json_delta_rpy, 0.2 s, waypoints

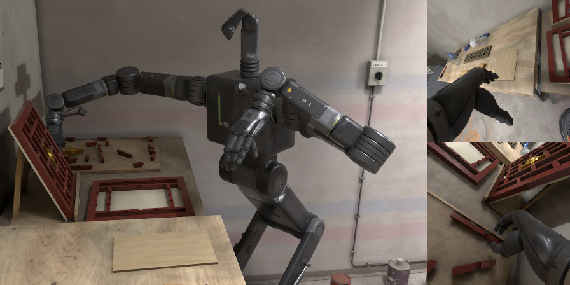R 459 -531 894, 0 0 -100, 61 80 0, 28, tips 15 25 125, 23 68 126, 7 68 125, -10 41 66, -21 39 59. L 338 253 1081, 0 0 -100, -100 0 0, 96, tips 15 12 123, 21 -106 124, 4 -106 125, -13 -107 122, -28 -104 102. Base. Camera 1240 1021 1497, -69 -66 -30, -70 72 2

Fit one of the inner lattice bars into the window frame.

{"right": {"position": {"x": -0.6, "y": 0.3, "z": -3.5}, "grip": 0.27, "thumb": {"thumb_x": 0.1, "thumb_y": 3.0, "thumb_z": 0.0}, "index": {"index_x": 0.0, "index_y": -2.5, "index_z": 0.0}, "middle": {"middle_x": 0.0, "middle_y": -2.0, "middle_z": 0.5}, "ring": {"ring_x": 0.0, "ring_y": 0.0, "ring_z": -0.4}, "little": {"little_x": -0.3, "little_y": 0.0, "little_z": -0.7}}, "left": {"position": {"x": 0.2, "y": 0.0, "z": -0.1}}, "base": {"forward": 0.1, "left": 0.0, "turn_left": 0.0}}
